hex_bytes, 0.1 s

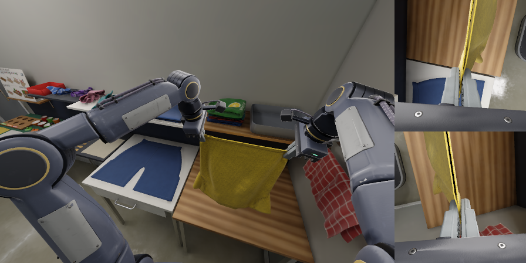R 294 328 330, -7 94 33, 34 -29 89, 3. L 19 328 416, 25 94 24, -23 30 -93, 3. Base. Head 17 36. Camera 1623, 0 58 81, 100 0 0

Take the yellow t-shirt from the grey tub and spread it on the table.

8017E67EB800800800FFF80281F7EE800800800F5D70C801800800800
